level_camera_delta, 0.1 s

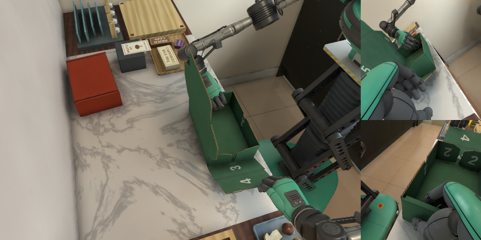R 156 748 684, 46 88 15, 29 1 -96, 4, tips 18 42 122, 20 60 124, 4 60 123, -12 61 120, -27 60 108. L 263 703 291, -7 95 31, 26 32 -91, 24, tips 15 -25 124, 21 -68 126, 4 -60 123, -12 -69 122, -27 -71 109. Base. Camera 779, 0 79 62, 100 0 0

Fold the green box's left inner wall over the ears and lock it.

R500505500501500500496t501523488i500486494m501495498r500500500l500500500 L491502526514501503533t500516500i500485500m500472502r500485500l500485500 B500500500
